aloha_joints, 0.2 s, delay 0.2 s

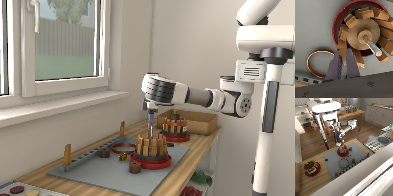R joints -56 99 83 126 79 90 79, 622 -56 170, 0 0 -100, -50 87 0, 11. Torso joints 667. Base. Camera 147 1206 494, 36 -92 -14, -93 -37 5
[-0.970, 1.723, 1.457, 2.193, 1.379, 1.569, 1.385, 0.10, 0.667, 0.000, 0.000, 0.000]

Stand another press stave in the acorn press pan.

[-0.968, 1.703, 1.496, 2.199, 1.419, 1.548, 1.383, 0.00, 0.667, 0.000, 0.000, 0.000]
